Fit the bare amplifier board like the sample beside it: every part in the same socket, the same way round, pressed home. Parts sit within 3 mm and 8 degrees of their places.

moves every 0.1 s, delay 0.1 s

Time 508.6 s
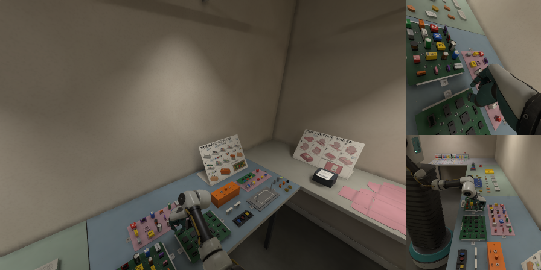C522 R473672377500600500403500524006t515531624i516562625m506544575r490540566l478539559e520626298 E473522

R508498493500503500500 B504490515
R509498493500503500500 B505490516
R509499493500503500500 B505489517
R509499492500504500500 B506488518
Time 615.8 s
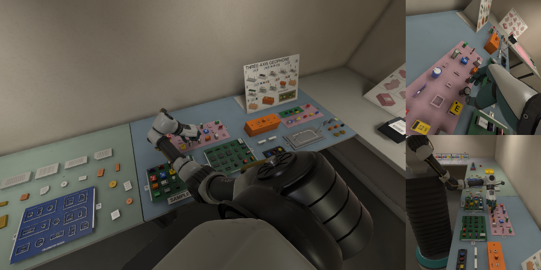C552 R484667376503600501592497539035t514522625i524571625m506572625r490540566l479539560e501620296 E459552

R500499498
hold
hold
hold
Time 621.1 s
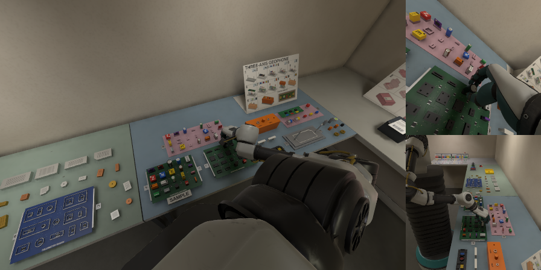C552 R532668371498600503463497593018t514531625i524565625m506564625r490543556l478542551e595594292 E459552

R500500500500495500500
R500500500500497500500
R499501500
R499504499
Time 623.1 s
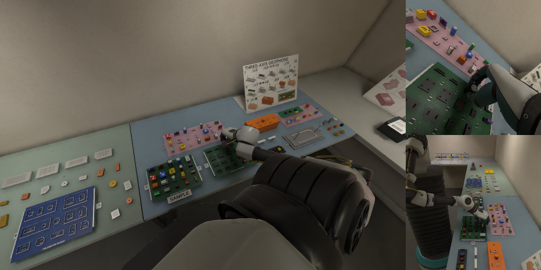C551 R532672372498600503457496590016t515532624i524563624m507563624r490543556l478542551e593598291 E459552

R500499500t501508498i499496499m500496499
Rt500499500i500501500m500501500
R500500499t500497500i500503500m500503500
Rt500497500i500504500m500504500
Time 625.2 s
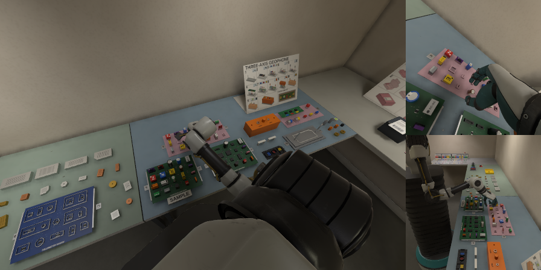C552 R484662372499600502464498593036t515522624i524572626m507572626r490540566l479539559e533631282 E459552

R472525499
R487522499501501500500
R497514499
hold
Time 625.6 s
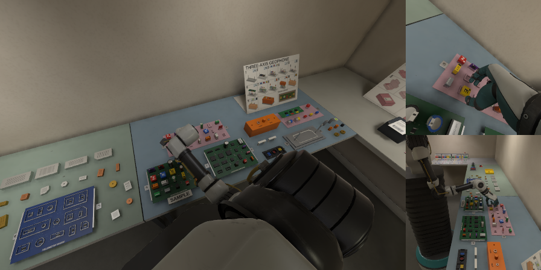C552 R474672372500600502466498594036t515522624i524572626m507572626r490540566l479539559e524631280 E459552

hold
R499498499
hold
R499503499
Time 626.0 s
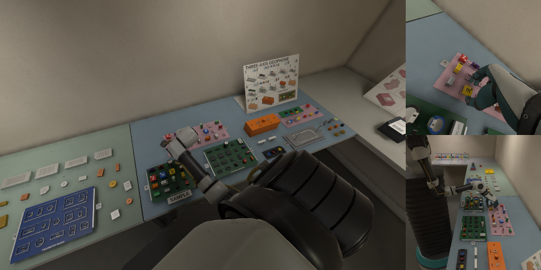C552 R473673372499600503466497594036t515522624i524572626m507572626r490540566l479539559e524631280 E459552

R500508499
R500509499
R500507500t500503501i499495500m500496500
R500504500t500504501i499494500m500494500
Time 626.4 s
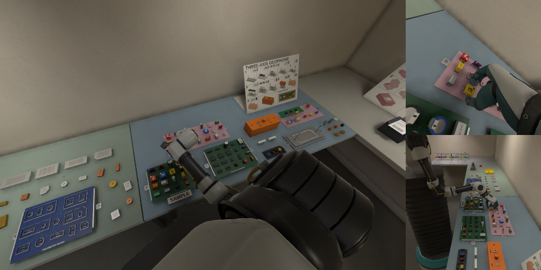C552 R474677372499600503466497594035t515522624i524572626m507572626r490540566l479539559e524631279 E459552

Rt500505500i500494500m500494500
Rt500506500i500494500m500494500
Rt500506500i500494500m500494500
Rt500501499i500498499m500498499
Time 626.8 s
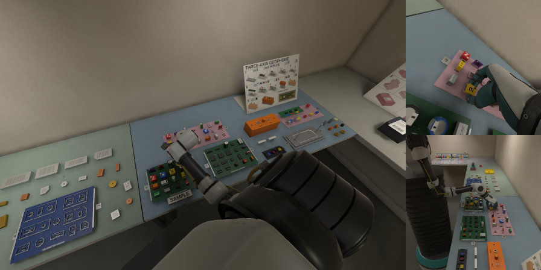C552 R474677372499600503466497594024t515526625i524565626m507566626r490540566l479539559e524631279 E459552

Rt500506498i500497498m500497498
Rt501510497i499495498m499496497r500500497l500500498
Rt501513497i499494499m499495498l501500497
R499498498i499494499r500500497
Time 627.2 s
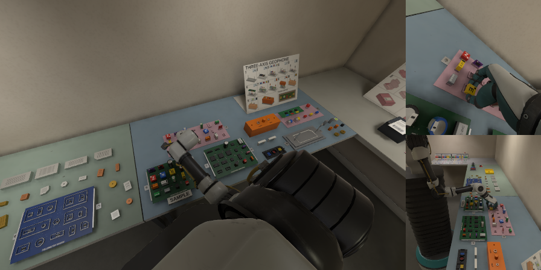C552 R474678372499600503466497594022t515527624i524564625m506564625r490540564l479539558e524631279 E459552

R499497499r500500497l501501497
R499494499t501511497
R500489499500499500500i499493498r500500497l500500498
R506485495500490500500r499500497l500500498
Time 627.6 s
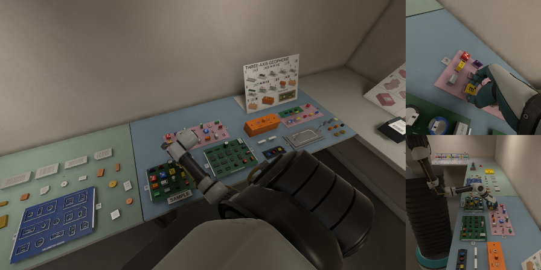C552 R473676372499600503466497594022t515528624i524564626m506564625r491540561l479540555e524631279 E459552

R514482489500479500500
R525484485500470500500r500501498l500501498
R533488484500463500500
R539492485499460500500
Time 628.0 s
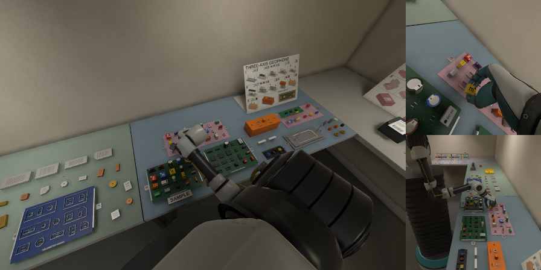C552 R481670367499600503436497577022t515528624i524564626m506564625r490541558l479540552e546629283 E459552

R542493488499461501500r499501499l500501499
R545495490499464500500
R546496492499466500500
R547497494499468500500t500511497r500501499
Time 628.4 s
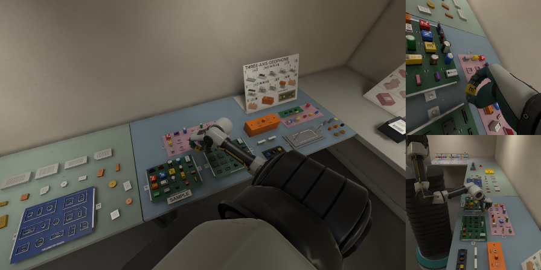C552 R499668362498600501405498531022t515528624i524564626m506564625r490542557l478541551e577610296 E459552

R550497497499470500500
R552499499499471500500
R551501501500473501500
R548502502500475501500
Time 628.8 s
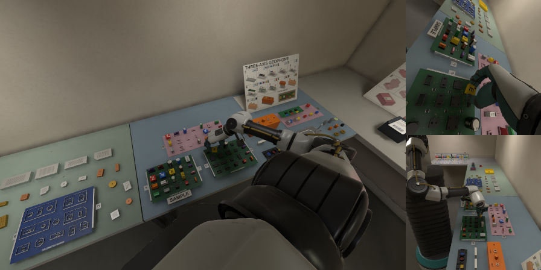C552 R521668361498600500401498487022t514528624i524564625m506564625r490542556l478542551e589588308 E459552

R536505502500481500500
R522508501499489500500
R510506500499495499500
hold
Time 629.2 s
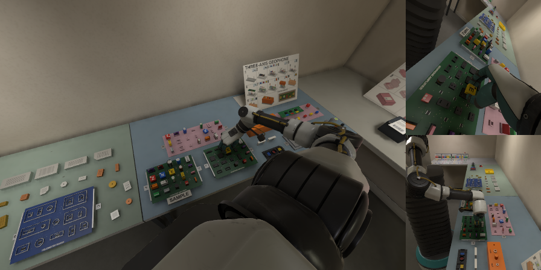C552 R534671361497600499407497464022t514528624i524564625m506564625r490542556l478542551e588588309 E459552

R500499499
hold
hold
R499500500500502500500
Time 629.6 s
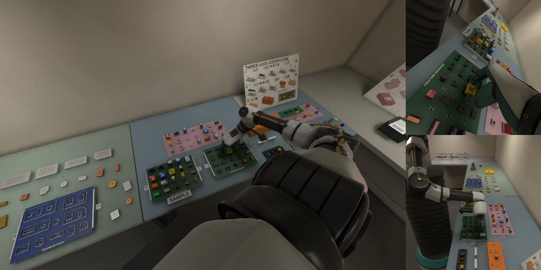C552 R535672361498600499407497463022t514528624i524564625m506564625r490542556l478542551e588589309 E459552

R498501499500503500500
R498504499
R499505499
hold
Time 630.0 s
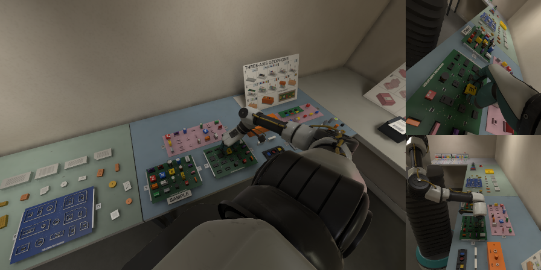C552 R534673361497600499406497465022t514527624i524564625m506564625r490542556l478542551e587590309 E459552

hold
Rt502512497
hold
R499502499t503515496i499492498m500494498
R500504499t504526491i498487495m500488495r500500501
R500506499t505535485i497482493m499484493
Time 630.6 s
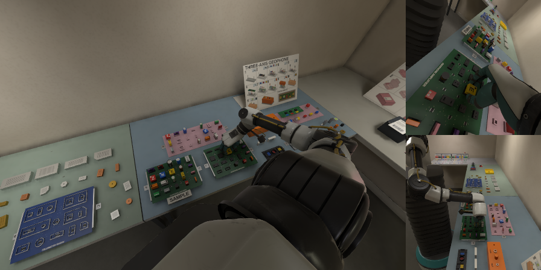C552 R534674361497600499406497465021t514528624i524563625m506564625r490542556l478542551e587591309 E459552

R500508499t505535485m499484493r500501500
R500510500
R500511500
R501510500r500500499
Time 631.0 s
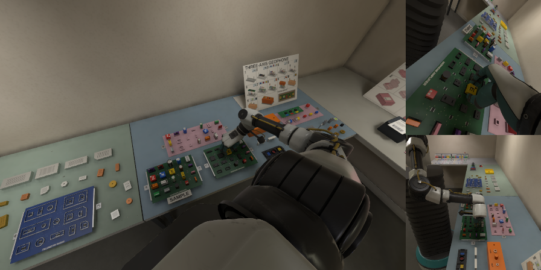C551 R535675362497600499406497465020t514529624i523563625m506563624r490543557l478542551e586593309 E459552

hold
hold
R500505500
R500500499t503526491i499487496m500487495
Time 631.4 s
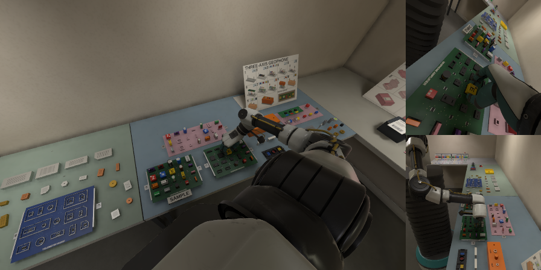C551 R535675362497600499406497465020t514529624i523563625m506564624r490543556l478542551e586593309 E459552

R500500499t501509498i500495499m500495499
Rt500499500i500501500m500501500
Rt500497500i499503500m499503500
Rt500497500i499503500
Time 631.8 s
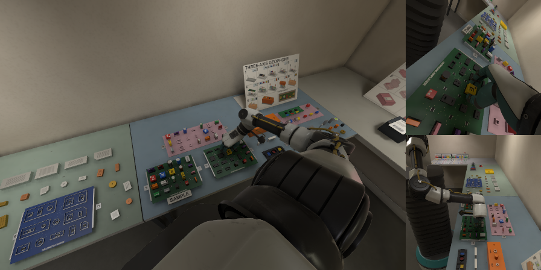C552 R535675361497600499406497465024t514527624i523566625m506566625r490543556l478542551e586592308 E459552

Rm500502500
R499496500
R498484500
R496471501i501500500r500499502l500499503
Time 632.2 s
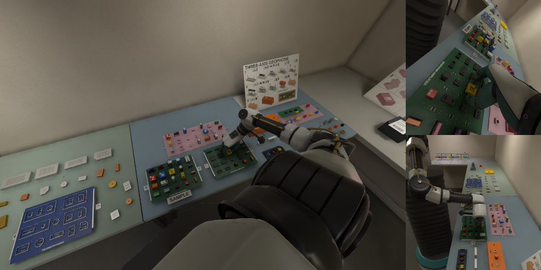C552 R535673361497600499406497465028t514525624i522567625m506568625r490543556l478542551e587590309 E459552

R488460505r500498506
R477457510t501500500i501501500r500499504l501497504
R466470516l501499504
R459488520r500498504l501499504
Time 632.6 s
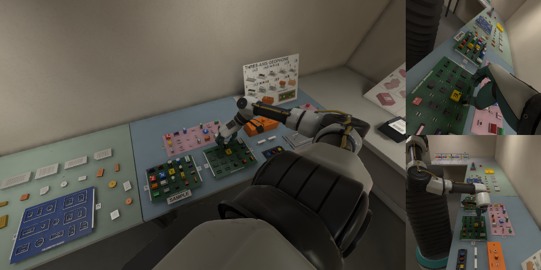C552 R526658366498600499406498465028t515525624i524568625m506568625r490541561l479539556e587583314 E459552

R454502522500499501500
R451510524l500500502
R451517523r500500502
R456521520l500500501
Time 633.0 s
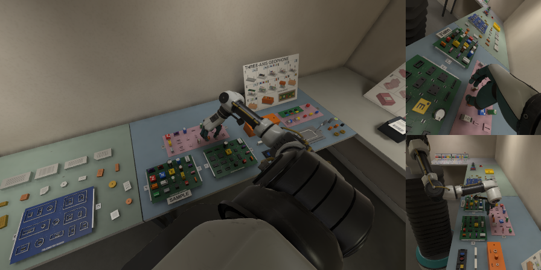C552 R508661375496600498407496464028t515525624i524568625m506568625r490539564l479539559e568603315 E459552

R466521514r500501501
R479518508
R491512503
R498504500
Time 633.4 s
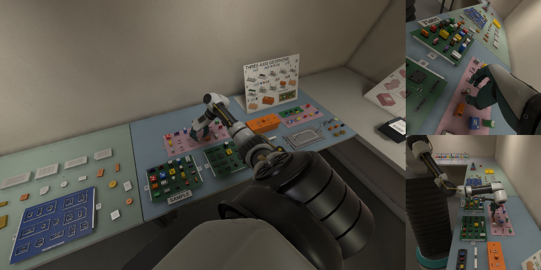C552 R496670380497600498407496464028t515525624i524568625m506568625r490540566l479539559e544610319 E459552

hold
hold
hold
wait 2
R501498498
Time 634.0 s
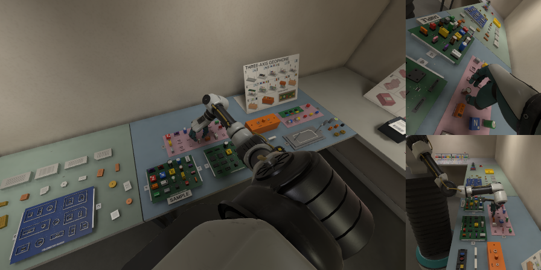C552 R496670381497600499407497464028t515525624i524568625m506568625r490540566l479539559e543611319 E459552

hold
hold
R500499498
R499506498500498500500
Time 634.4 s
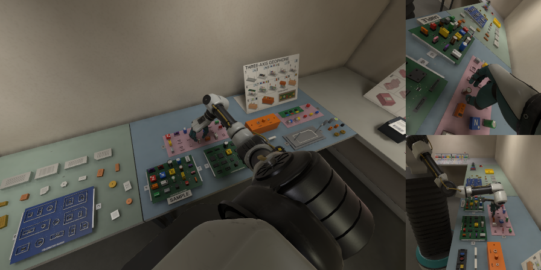C552 R496670381497600499407497464028t515525624i524568625m506568625r490540566l479539559e544611318 E459552

R499512499
R499511499
R499508499501499500500t500504500i500495500m500496500
R500503499
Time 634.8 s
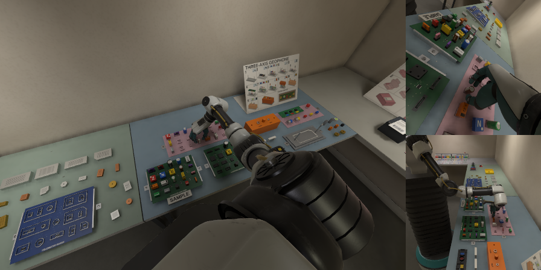C552 R496675380497600499407497463028t515525624i524568625m506568625r490540566l479539559e540611319 E459552

Ri500495500m500496500
Rt500503500i500495500m500496500
Ri500495500m500496500
Rt500503500i500495500m500496500
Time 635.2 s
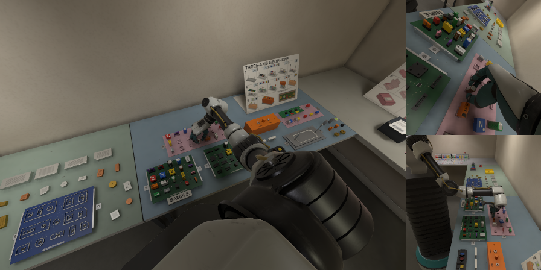C552 R496676381497600499408497462017t515529624i524561626m506562625r490540566l479539559e540611319 E459552

Rt500503500i500494500m500495500
Rt500503500i500498500m500495500
Rt499500500i500498499m500500499
Rt500505499i499497499m500499499r500500499l500500499
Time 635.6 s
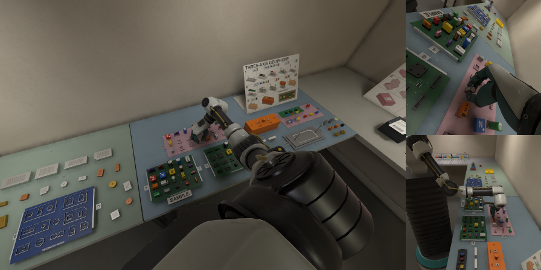C552 R496676381497600499408497462012t515531624i524558626m506558626r490540566l479539559e540611319 E459552

Rt501509497i499495498m500497498r500500497l501500497
Rt501508498i499496499m500497499
Ri499494498m500496498r500500497l501501497
Rt500507498r500500497l501500497
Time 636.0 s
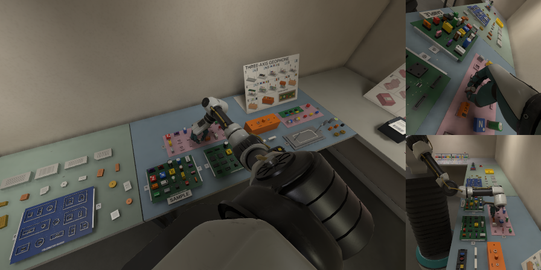C552 R496676381497600499408497462011t515532624i524558626m506559625r490540563l479539557e540611319 E459552

R499497498l500500498
R500493498t501508498m500496499r500500497l500500498
R501488498500502500500l500500498
R508484497500514500500t501509498r500501497l500501498
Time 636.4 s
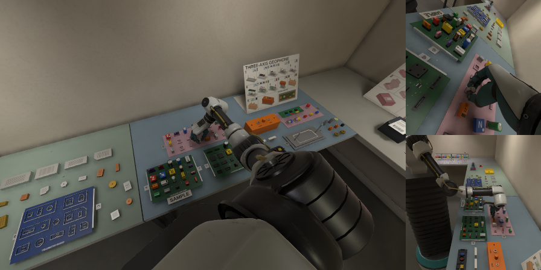C552 R496674380497600499407497462011t515532624i524557625m506558625r491540559l479539554e542611318 E459552

R515481495500526500500
R520482492500534500500t501510497m500495498l500501499
R521485491500539500500t501511497i498494498r499501499l500501499
R520488491500538501500
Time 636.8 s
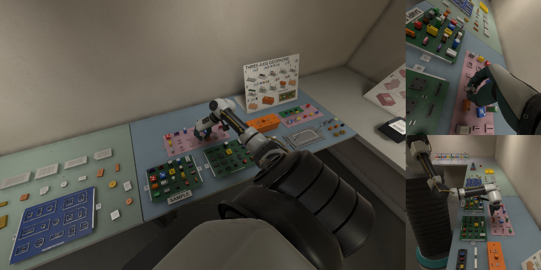C552 R502668379498600500400498495011t515532624i524557625m507558625r491541557l479540552e561611311 E459552

R518490492500535501500r499501499l500501499
R516491493500534500500r500501499
R515492494500533500500
R516493494500533501500
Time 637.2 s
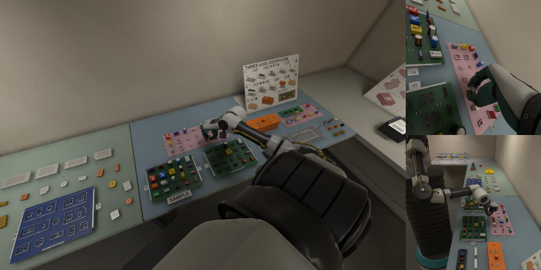C552 R510664376498600502412497547010t515532624i524557626m507558625r490542556l478542551e580604302 E459552

R516493494500533501500
R517493494500534500500
R519493493500537500500
R520493493500540500500
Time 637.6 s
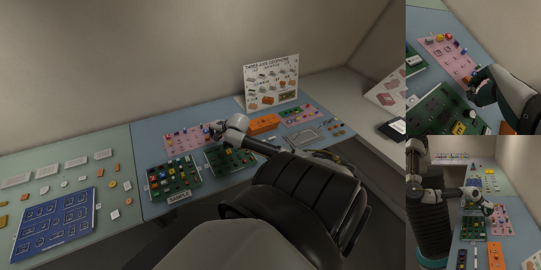C552 R518661374498600503445497583010t515532624i524557626m507558625r490542556l478542551e588601295 E459552

R522493493500544500500
R524494493500547499500
R525496492500549499500
R525497492499550500500
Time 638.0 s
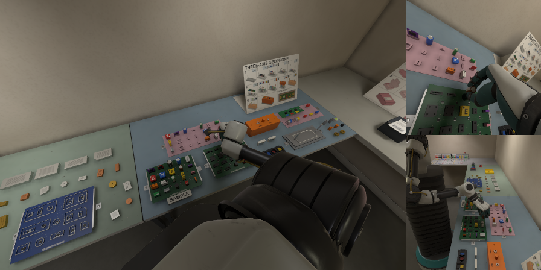C552 R529658370500600504515496599010t515532624i524557626m507558625r490542556l478542551e582611286 E459552

R525500492499549500500
R525504492499549499500
R524513492499546499500
R520520493499539499500
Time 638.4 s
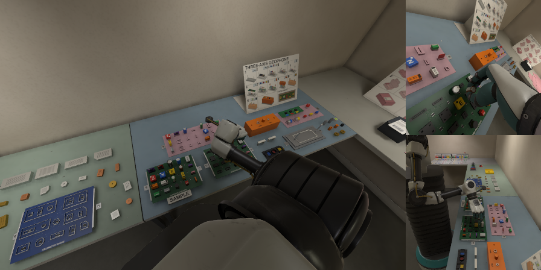C552 R541660367502600503577497564011t515532624i524557626m507558625r490542556l478542551e570619287 E459552

R512525495499525499500t502511497i499494498r500501500
R504523498499511499500
R500513499
R499503499500501500500
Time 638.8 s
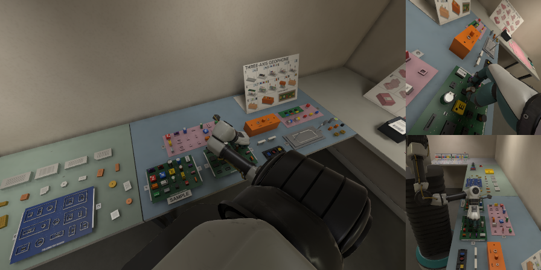C552 R546670365503600501593496537010t516532624i524557626m507558625r490543556l478542551e563623286 E459552

hold
hold
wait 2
R498498501
hold
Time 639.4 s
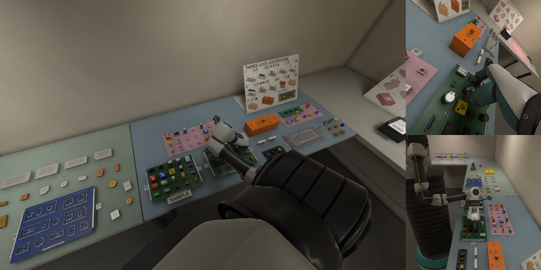C552 R546670365503600501593497537010t516532624i524557626m507558625r490543556l478542551e563623286 E459552

hold
R499499500
R500500500
R501501500
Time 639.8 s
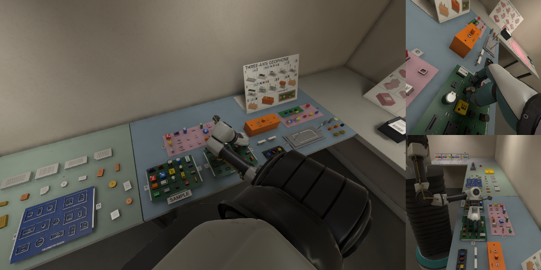C552 R545670366503600501593497537010t516532624i524557626m507558625r490543556l478542551e563623287 E459552

R501501500
R500501500
R499503499
R499504499
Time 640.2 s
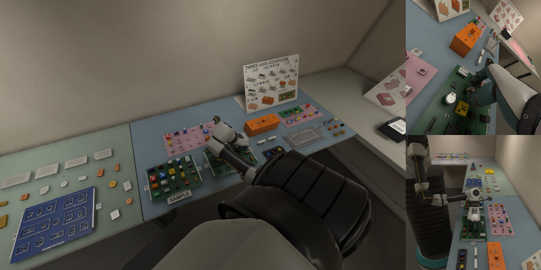C552 R546671366503600502593496537010t516532624i524557626m507558625r490543556l478542551e563623286 E459552

R499503499
R499503499
hold
hold
R499505499t503517494i498491497m499492496
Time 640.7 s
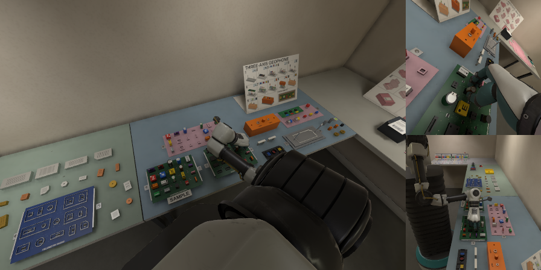C552 R546672366503600502593496537010t516532624i524557626m507558625r490543556l478542551e563623287 E459552

R499508499t503524491i498488496m499488495
R500510499
R500511498t502523491i497487495m499489495
R500513498
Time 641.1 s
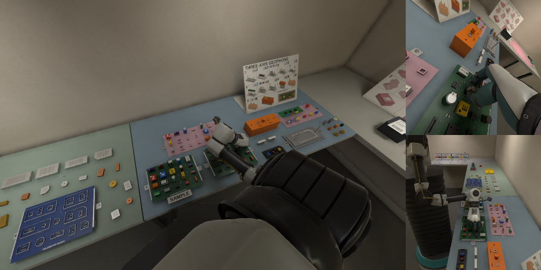C551 R546672367504600503593496537008t516534623i525556626m507558625r490543556l478542551e563623287 E459552

R500515498
hold
hold
hold
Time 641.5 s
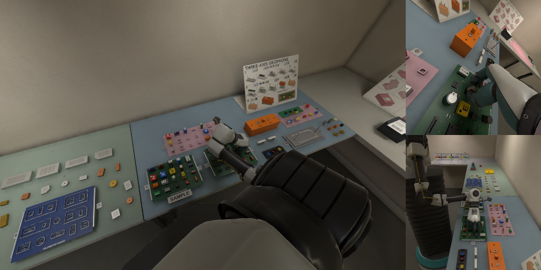C551 R547672367504600503593496537008t515534623i525556625m505558624r490543556l478542551e563623288 E459552

R500506497t502518494i497490496m500490497
R500500497t502516495i497491496m500492497
R500498498t501514496i498492497m500492497
R499496497t501513496i498492497m500494497
